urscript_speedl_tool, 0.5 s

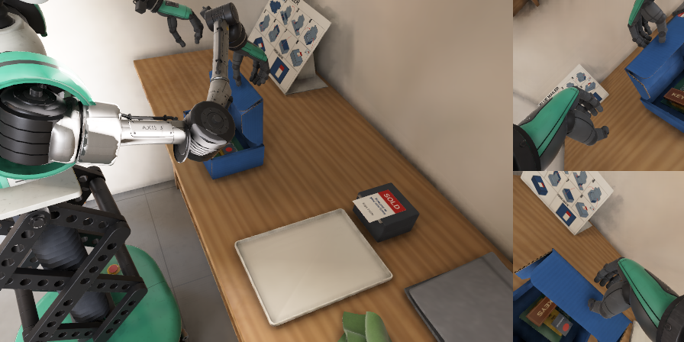R 0 580 976, -6 100 -5, 81 8 59, 34, tips 15 22 124, 21 71 125, 4 71 125, -13 72 122, -27 73 109. L -185 568 1176, 25 97 5, -95 25 -15, 30, tips 15 -25 125, 21 -69 125, 4 -70 125, -13 -70 122, -28 -72 109. Base. Camera 1573, 3 69 72, 100 -5 0

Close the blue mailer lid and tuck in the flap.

speedl(in_tool([0.017, -0.097, 0.059, -0.20, 0.00, 0.00]), a=5) # right
rq_move(167) # right
set_thumb([0.000, 0.000, 0.000]) # right
set_index([0.000, 0.000, 0.000]) # right
set_middle([0.000, 0.000, 0.000]) # right
set_ring([0.000, 0.000, 0.000]) # right
set_little([0.000, 0.000, 0.000]) # right
speedl(in_tool([0.000, 0.000, 0.000, 0.00, 0.00, 0.00]), a=5) # left
rq_move(174) # left
set_thumb([0.000, 0.000, 0.000]) # left
set_index([0.000, 0.000, 0.000]) # left
set_middle([0.000, 0.000, 0.000]) # left
set_ring([0.000, 0.000, 0.000]) # left
set_little([0.000, 0.000, 0.000]) # left
set_base([0.000, 0.000, 0.000])
